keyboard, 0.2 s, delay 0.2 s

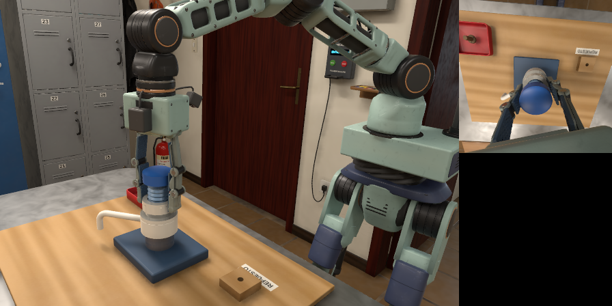R -118 276 581, 0 100 -1, 88 0 -48, 58. Camera 408, 1 31 95, 100 -4 0

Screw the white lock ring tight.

> e25 x9
